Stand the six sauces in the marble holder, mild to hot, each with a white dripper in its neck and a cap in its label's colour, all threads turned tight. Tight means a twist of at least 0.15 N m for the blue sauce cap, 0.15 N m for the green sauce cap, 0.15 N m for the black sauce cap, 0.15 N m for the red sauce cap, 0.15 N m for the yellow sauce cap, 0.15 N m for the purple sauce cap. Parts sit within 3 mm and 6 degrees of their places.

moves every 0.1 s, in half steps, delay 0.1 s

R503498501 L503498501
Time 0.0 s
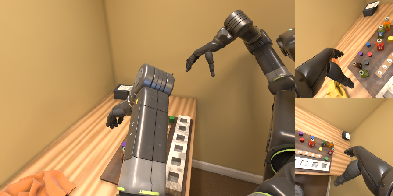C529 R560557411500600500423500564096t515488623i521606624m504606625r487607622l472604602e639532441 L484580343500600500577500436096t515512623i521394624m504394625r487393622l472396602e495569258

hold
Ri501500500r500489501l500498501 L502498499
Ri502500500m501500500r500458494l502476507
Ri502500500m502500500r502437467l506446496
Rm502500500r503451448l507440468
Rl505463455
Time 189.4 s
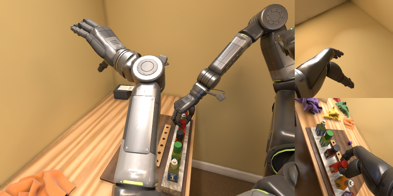C529 R538607381499600503403500476021t514528624i524564625m506566625r490543556l478542551e616505403 L459520363428534560526594478096t515512623i521394624m504394625r487393622l472396602e494571263

R504502502500526500500e490488445
R504502502500520500500e495498484
R503502501500518500500
R503502501500518500500e497506514
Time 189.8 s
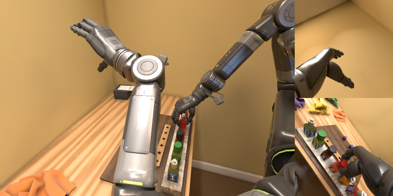C529 R538607381500600503400500497021t515528624i524564625m506566625r490543556l478542551e615501389 L459520363428534560526594478096t515512623i521394624m504394625r487393622l472396602e493570263

R503502501500516500500e497506518
R503502501500516500500e496506516
R503502501500516500500e495504510
R503502501500518500500e494504509
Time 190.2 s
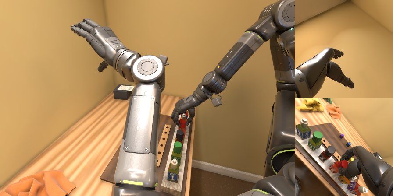C529 R538607381500600503400500508021t515528624i524564625m506566625r490543556l478542551e615502391 L459520363428534560526594478096t515512623i521394624m504394625r487393622l472396602e493571263

R503502501502518499500e492504507
R503502501502518499500
R503502501500516500500e491504505
R503502501500516500500e491506508
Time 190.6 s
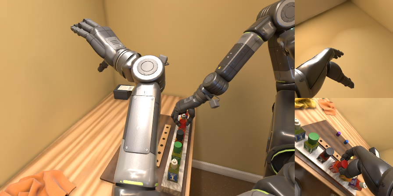C529 R538607381501600504402500520021t515528624i524564625m506566625r490543556l478542551e614502392 L459520363428534560526594478096t515512623i521394624m504394625r487393622l472396602e493571263

R503502501500516500500
R503502501500530500500e485510507
R500502500500568500500e461524521
R499502503499602498500e433544531
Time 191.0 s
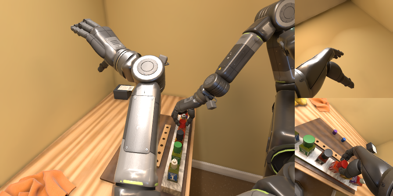C529 R538607381501600503406500534021t515528624i524564625m506566625r490543556l478542551e612503394 L459520363428534560526594478096t515512623i521394624m504394625r487393622l472396602e493571263

R499502503500618500500e412562532
R501502502500624500500e402582536
R501502502500624500500e402600538
R504502502499614498500e412610539
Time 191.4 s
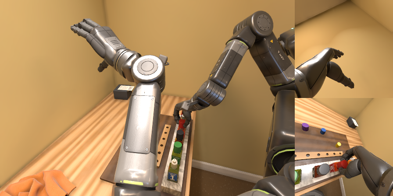C529 R537607381502600501458500591022t515528624i524564625m506566625r490543556l478542551e597515401 L459520363428534560526594478096t515512623i521394624m504394625r487393622l472396602e494571263

R504502502499596498500e432600534
R504502502501566497500t502509498i499496499m500496499e453578523
R504502500502534499500t500502500i500499500m500499500e474550516
R504502500500496500500t500499500i500501500m500501500e491532520
